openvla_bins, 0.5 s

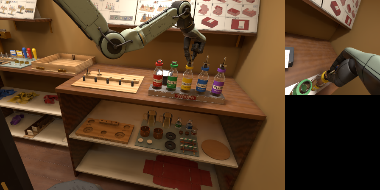R 263 -202 877, 0 88 47, 88 -23 42, 4, tips 19 40 148, 22 72 150, 8 54 76, -13 52 68. Base. Camera 439, 4 -89 -45

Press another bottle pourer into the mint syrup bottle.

129 117 122 128 128 128 18 128 128 129 128 128 128 128 125 136 128 126 134 128 128 128
